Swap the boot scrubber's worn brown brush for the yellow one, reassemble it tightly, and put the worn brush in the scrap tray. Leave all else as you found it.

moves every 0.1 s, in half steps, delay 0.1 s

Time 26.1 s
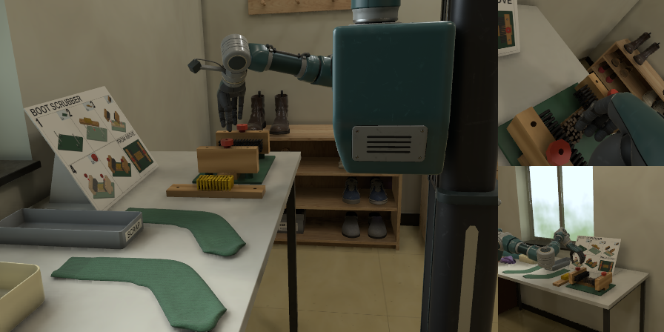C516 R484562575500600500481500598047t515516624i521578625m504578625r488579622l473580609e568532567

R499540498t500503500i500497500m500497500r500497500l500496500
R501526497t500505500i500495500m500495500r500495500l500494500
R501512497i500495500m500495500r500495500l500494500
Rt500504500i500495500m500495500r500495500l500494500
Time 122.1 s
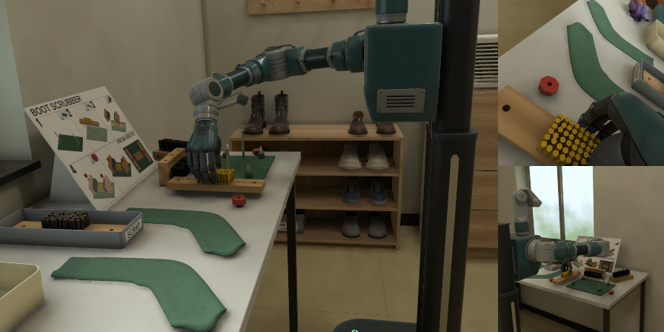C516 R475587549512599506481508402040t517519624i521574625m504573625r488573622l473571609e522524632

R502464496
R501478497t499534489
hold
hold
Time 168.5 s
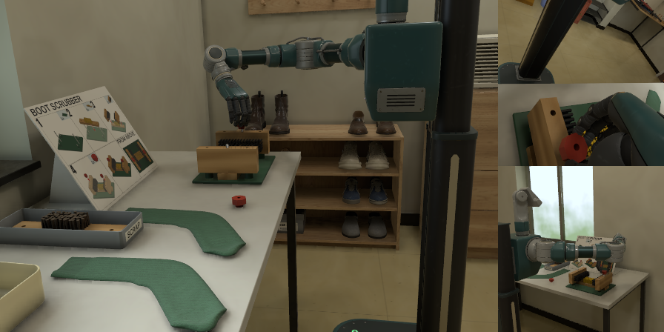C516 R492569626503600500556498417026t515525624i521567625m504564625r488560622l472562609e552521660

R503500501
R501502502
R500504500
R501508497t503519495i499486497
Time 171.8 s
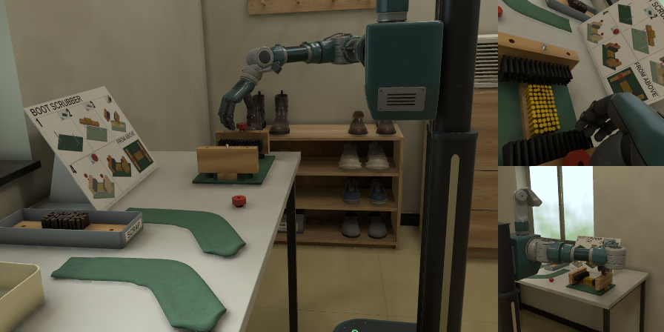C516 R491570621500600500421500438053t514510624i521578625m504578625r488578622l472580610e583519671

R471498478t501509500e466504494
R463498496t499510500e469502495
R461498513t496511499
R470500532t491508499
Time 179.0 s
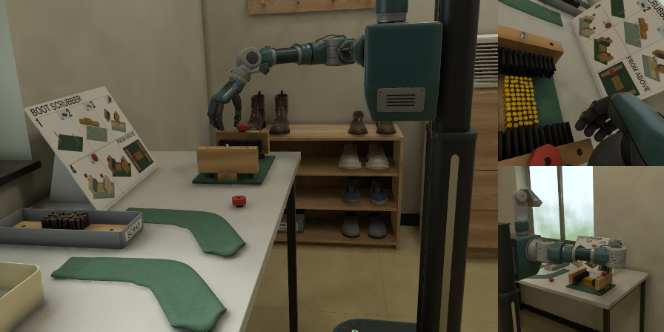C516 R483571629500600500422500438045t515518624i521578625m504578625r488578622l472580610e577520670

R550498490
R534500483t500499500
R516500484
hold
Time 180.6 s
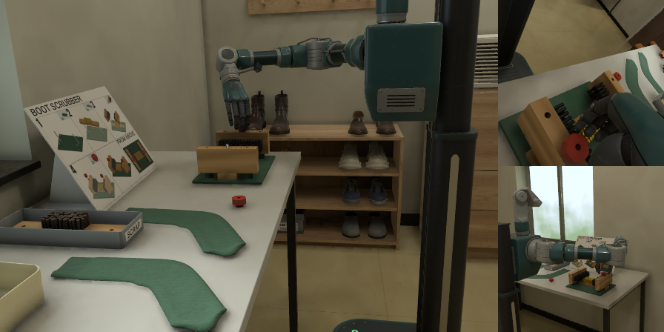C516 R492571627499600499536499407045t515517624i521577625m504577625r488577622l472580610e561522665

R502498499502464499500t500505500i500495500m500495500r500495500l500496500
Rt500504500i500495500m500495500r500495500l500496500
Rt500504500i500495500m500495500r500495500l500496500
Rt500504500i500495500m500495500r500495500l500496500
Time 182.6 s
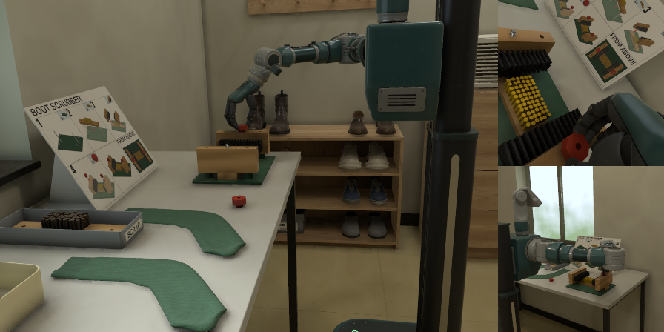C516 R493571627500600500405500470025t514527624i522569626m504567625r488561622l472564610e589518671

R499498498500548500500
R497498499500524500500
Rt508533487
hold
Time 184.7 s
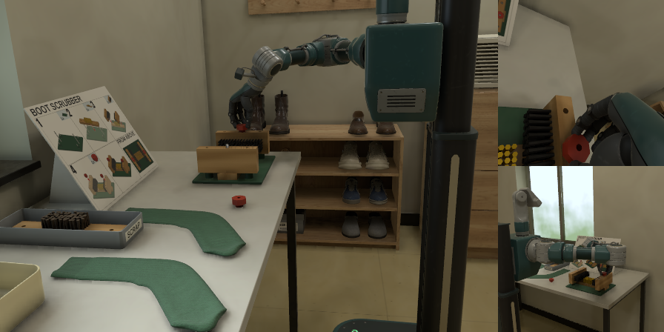C516 R492571626500600499429500570025t509527624i523567625m504568625r488561622l472564610e570519668

R501498502502498499500t505510498i499495499m500497499
R501498502502492499500t499500500i501500500m500501500r500501500l500501500
Rt499499500i501501500m500502500r500502500l500502500
Rt500499500i500502500m500502500r500503500l500503500
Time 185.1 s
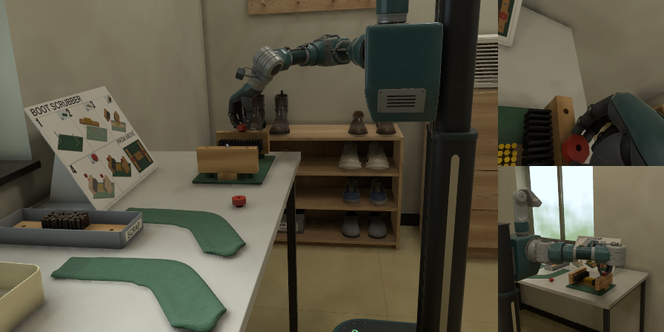C516 R492571626499600500426500568028t509525624i523567626m504568625r488561622l472564610e571519668

Rt500499499i500502500m500503500r500503500l500503500
R502500499t501495499i499506500m500506500r500507500l500507500
Rt503490500i499509500m500509500r500511500l500513500
Rt505492501i498507500m500506500r500511500l500512500
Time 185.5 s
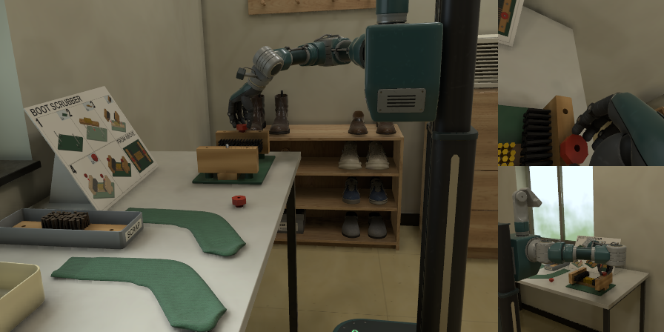C516 R492571627500600500426500567034t509522624i523571626m504572625r488565622l472568610e571519668

Rt504496501r500509500
R501498497
R500478493500496500500t501501500
R501454486500494500500t501501500
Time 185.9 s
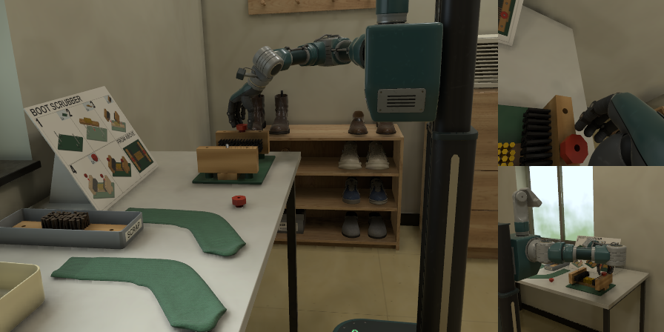C516 R492571627500600500426500568048t514515624i521577626m504578626r488577622l472580610e571519668

R502454455500480500500
R500472421500464500500
R499490399500454500500
R499500392500450500500e457496486
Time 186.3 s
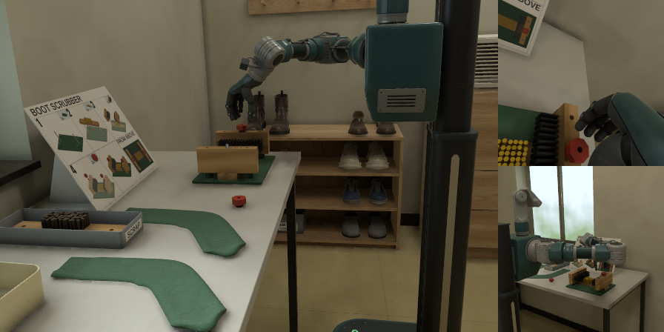C516 R492563619500600500417500556047t515516624i521577626m504578626r488578622l472580610e568517667

R501506391500448500500
R501506391500448500500
R501506391500450500500
R499504392500450500500
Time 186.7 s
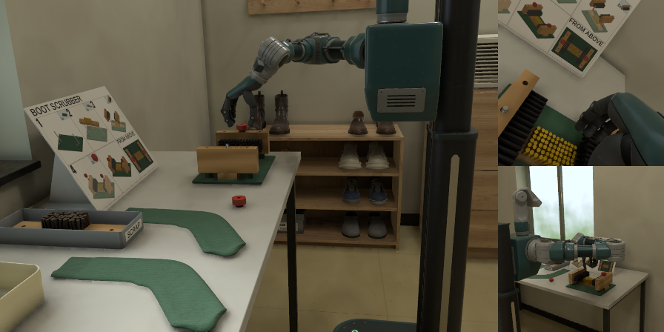C516 R492564596500600501403500523047t515516624i521577626m504578626r488578622l472580610e557517663

R499506392498448501500e446504467
R499506392497448499500e444498463
R501506391500450500500
R499506392500450500500
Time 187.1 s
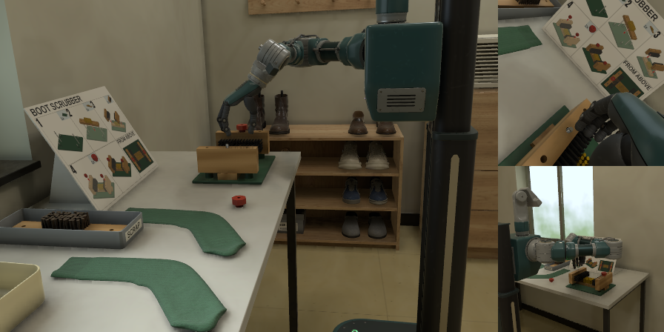C516 R491565574500600500401500486047t515516624i521577626m504578626r488578622l472580610e544518656

R499504392498448501500
R499506392498448501500
R499506392498450501500e446502439
R499508392500450500500
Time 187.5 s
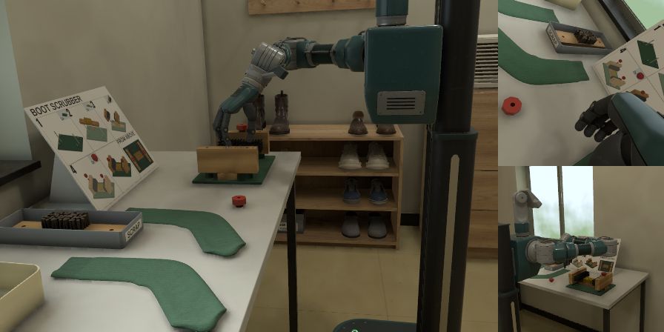C516 R491567552500600501413500451047t515516624i521578626m504578626r488578622l472580610e531520645

R501520398500452500500
R501540407498456501500
R500556428498468501500
R501572453498480501500
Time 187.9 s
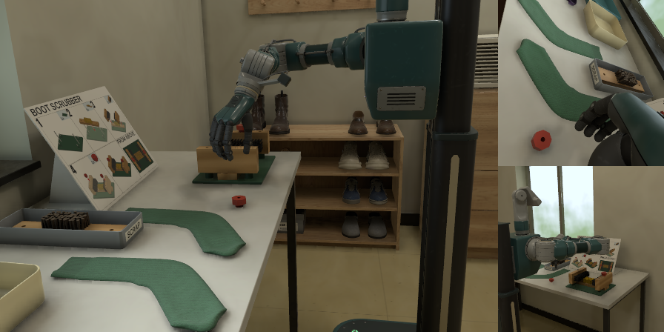C516 R490571531500600501434501425047t515516624i521578626m504578626r488578622l472580610e521522631

R501572478500490500500
R502562492500496500500e501534495
R501538497e502518499
hold
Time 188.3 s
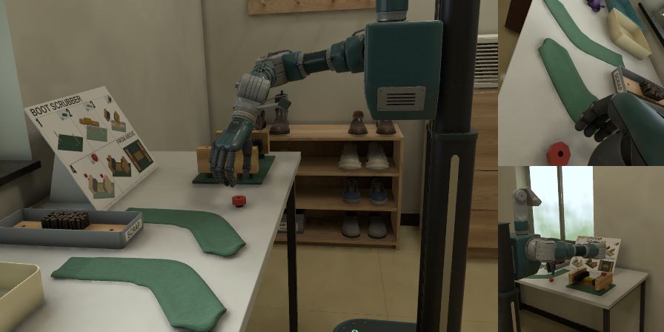C516 R490585524500600501442501418047t515516624i521578626m504578626r488578622l472580610e519530626

hold
hold
R501518497500504500500
R499534498500508500500
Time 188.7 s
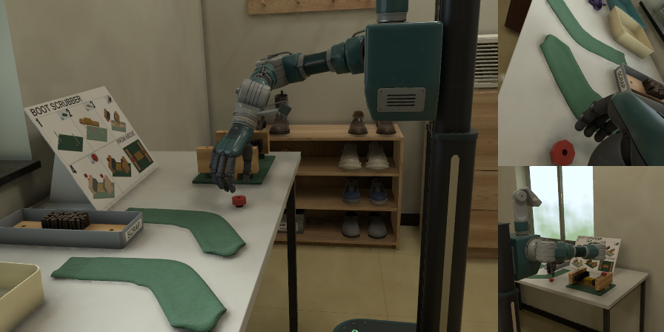C516 R490587525500600500442500418047t515516624i521578626m504578626r488578622l472580610e519531626

R500542500
R500536500500504500500t500503500i500497500m500497500r500497500l500499500
R502526499t500505500i500494500m500495500r500495500l500497500
R501512497t500505500m500495500r500495500
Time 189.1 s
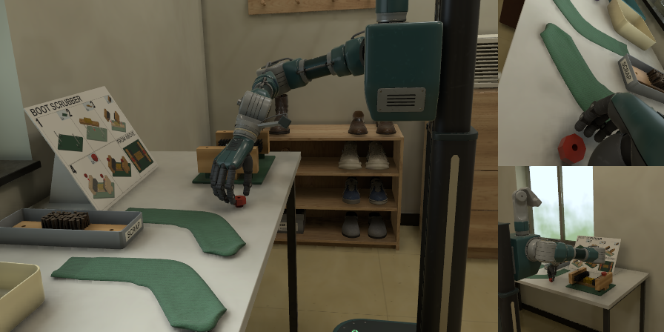C516 R490595525500600500439500421044t515517624i521576626m504576626r488577622l473580610e520536625

Rt500505500i500494500m500495500r500495500l500497500
Rt500504500i500494500m500495500r500495500l500497500
Rt500504500i500494500m500495500r500495500l500497500
Rt500504500i500494500m500495500r500495500l500497500
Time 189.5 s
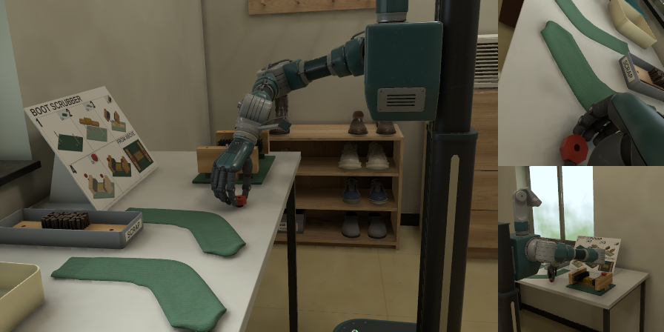C516 R490596525500600500439500421032t515522625i521569626m504570626r488570622l473576610e520537625

Rt500499500i500499500m500495500r500494500l500496500
Rm500495500r500495500
Ri500500499m500494500r500494500l500496500
Rt501503499i500497499m500499499r500495500l500494500
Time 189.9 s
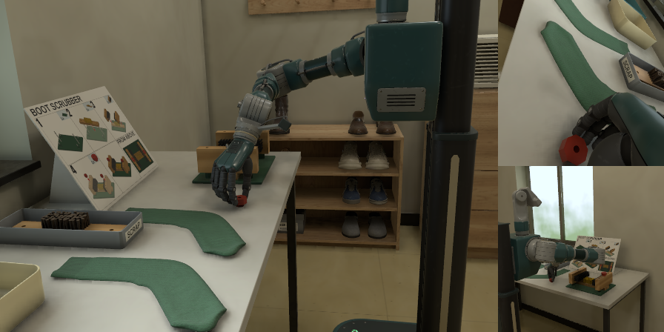C516 R490596525500600500439500421030t515521625i521568626m504564626r488564622l473572610e520537625

R501496497t501512498i500493499m500499499l500490500
R501492497t501516497i499491499m500499499
R501480497t501517497i499491498m500497499
R503472498t501517496i499488496m500495498
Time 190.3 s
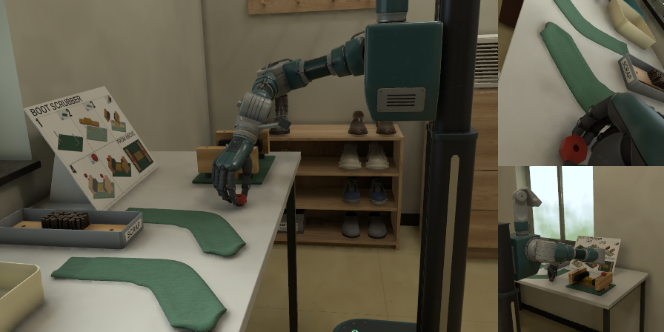C516 R490595525500600500439500421027t515524624i521567626m504564626r488559622l473562610e520537625

R502462499t502518496i500487496
R502458499
R501460497e494470501
R501466497t502518495
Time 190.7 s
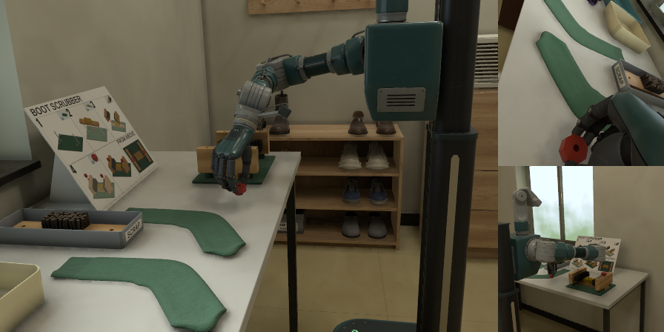C516 R490587525500600500439500421026t514524625i522566626m504564625r488559622l473561610e520533625

R501480497
R502492499
hold
hold
hold
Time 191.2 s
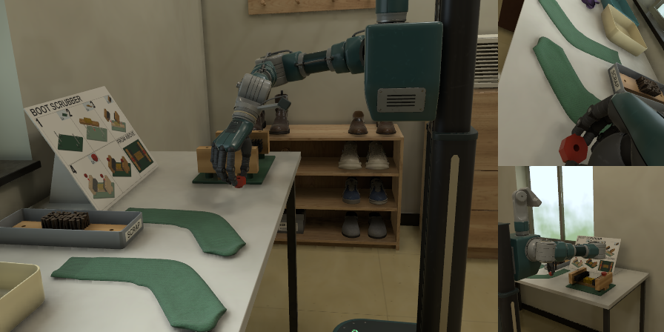C516 R490584525500600500439500421026t514524624i522566626m504564625r488559622l473561610e519530626

hold
hold
R501502497
hold
Rt503517495i498487496
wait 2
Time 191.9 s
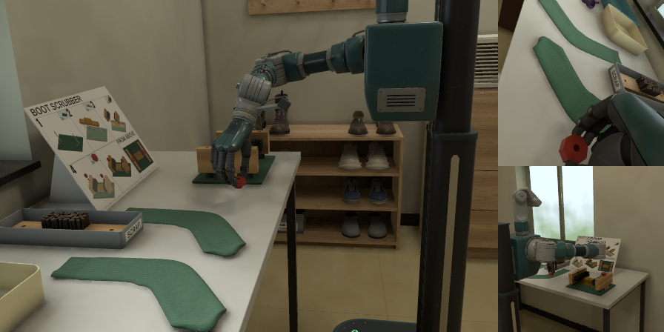C516 R490584525500600500439500421026t514524624i521567626m504564625r488559622l473561610e519530625

R499486522500476500500
R494474545500454500500
R491470563500440500500t503519496i500486496e526456552
R491474563500436500500t503521494i500485495m500495498e524474541
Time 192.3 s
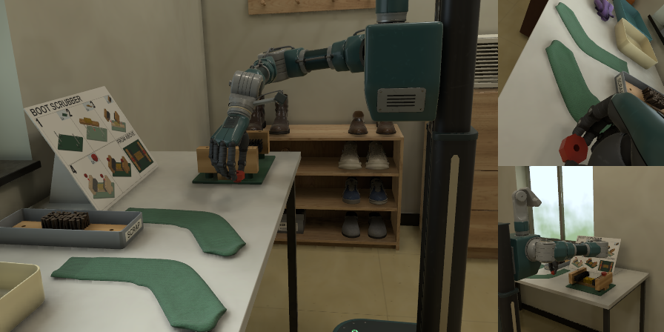C516 R489581531500600500456501410026t515524624i521567626m504564625r488559622l473561610e521526630

R487474565498434501500t503524493i499483495m500494498e522486534
R489474569497428499500t503525493e515500521
R490472573499422498500i499483494
R488470579499416498500
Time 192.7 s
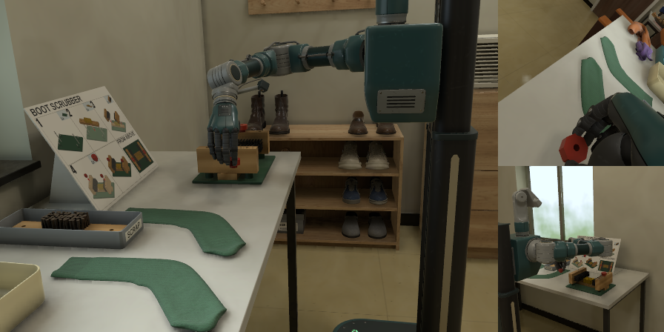C516 R487576545501600500504500400025t515525624i521567626m504564625r488559622l473561610e526523638

R488468586500410500500e488500484
R490468589502406499500e484490477
R489468588502406499500e477480469
R492478577502418499500
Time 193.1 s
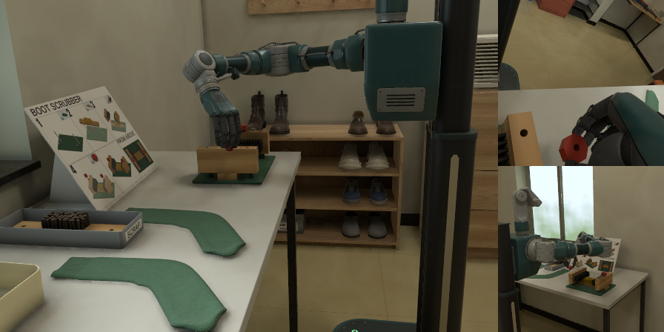C516 R484569563501600499562499422025t514525624i522567626m504564625r488559622l473561610e525523636

R492484562503434498500
R496490537503460498500
R499496514504482500500
R501500502t503522493
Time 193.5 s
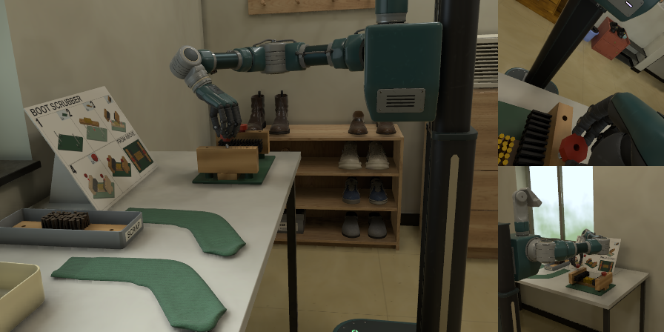C516 R482566574503600500588498452025t514525624i522567626m504564625r488559622l473561610e521521632

Rt503516496i498486496m501496499
hold
R501504497i499486496
R498508497503500498500t502517496
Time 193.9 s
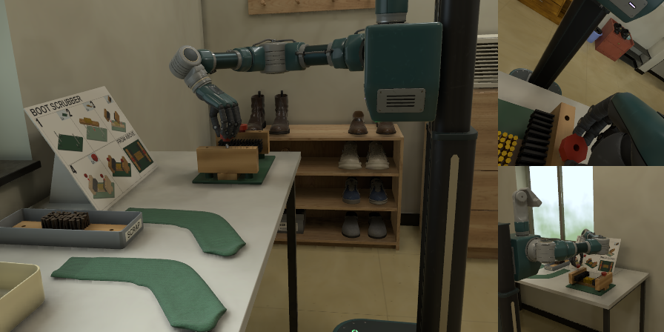C516 R482566575502600501588499453026t515524624i521567626m504564625r488559622l473561610e521520631

R498510497
R501510497
R502508499501500502500
R500504500
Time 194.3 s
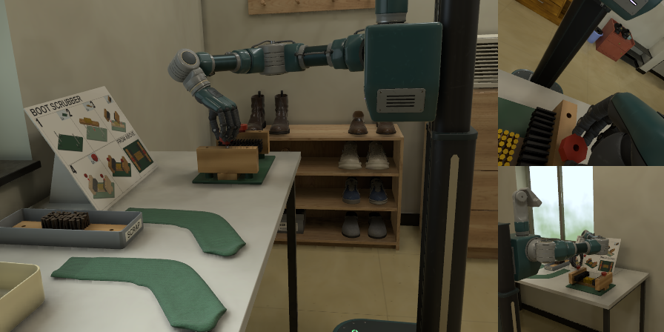C516 R482568574503600502588498453026t515524624i521567626m504563625r488559622l473561610e520521630

R501502497t502518495
R501504495t502521494i499484495
Rt502523493i499483494m500495498
R505504497t502524493i499482494
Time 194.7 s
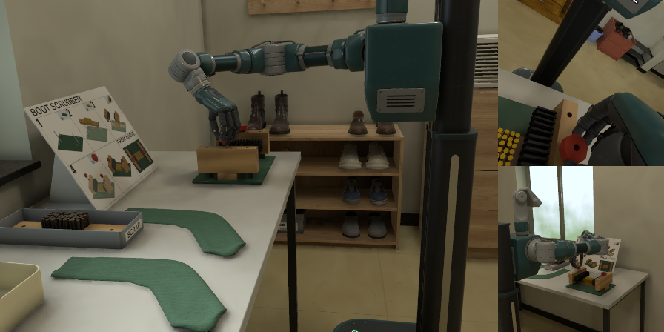C516 R482569574502600503588499453025t515524624i522567626m504563625r488559622l473561610e520521630

R504504500
R503504501
R502508499
R501512497
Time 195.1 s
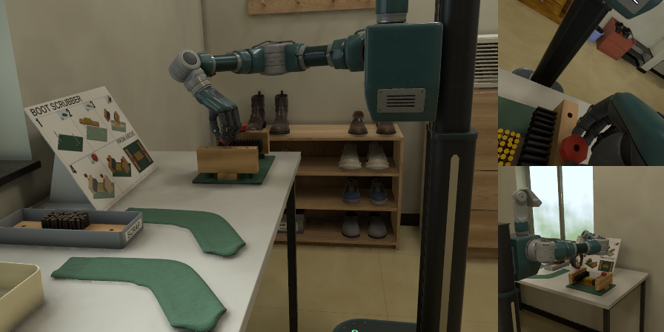C516 R482569575502600502588499453025t514524624i522566625m504563625r488559622l473561610e521522630

R501512497
hold
hold
R502510499498518504500
R502508499496538505500e523508535
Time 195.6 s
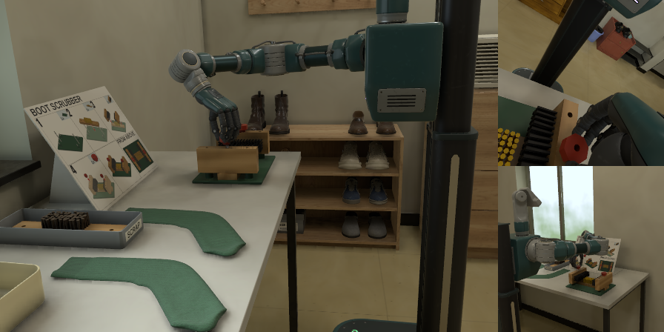C516 R482569574502600502588499453025t514524624i522566625m504563625r488559622l473561610e521522630

R503506501496558505500e534502550
R502504499499570503500t506524492
R503502498500566500500
R502502496500550500500
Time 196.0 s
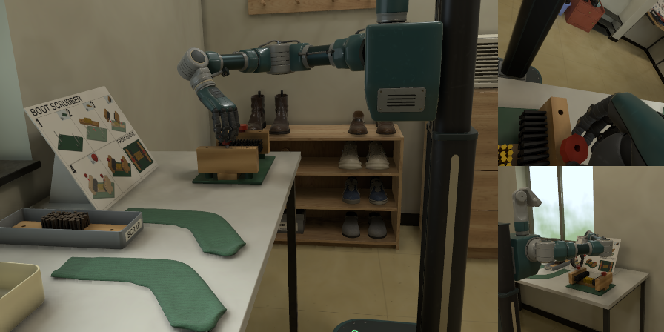C516 R482569575500600500566501424025t513525624i522566625m504563625r488559622l473561610e527522639

R502500496500528500500
R502498496
R501496497
R502494499t503517496i498485495m501497499
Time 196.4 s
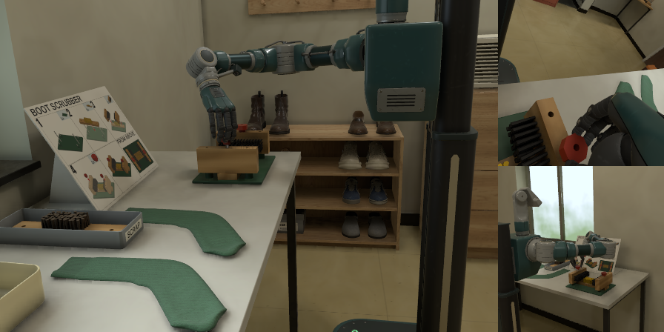C516 R482569574500600501546500411025t515525624i522566626m504563625r488559622l473561610e531523644

R502494499t503516497
hold
Ri499486496m500497499
hold
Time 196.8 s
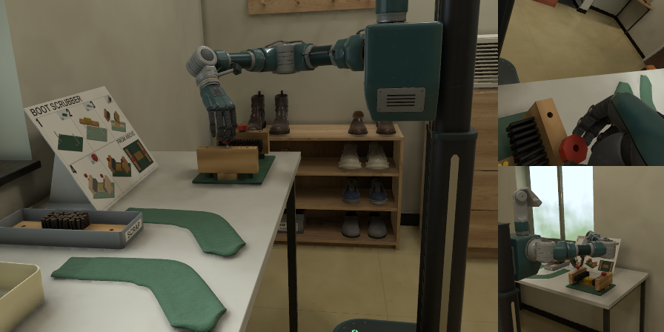C516 R482568575500600500546500411026t515523624i521566625m505563625r488559622l473561610e531522644

R501498497
R501490497500494500500
R503484498500486500500
R502488496500474500500t501518495
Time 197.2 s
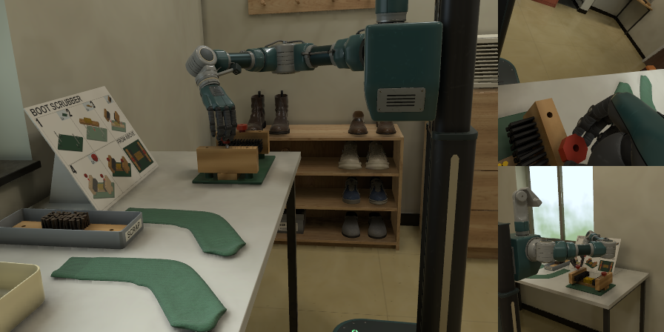C516 R482567575500600500548500412026t515524625i521566625m504563625r488559622l473561610e530522643

R501496497501466497500
R501502497501462497500e471494466
R501502497501460497500
R501502497502460499500
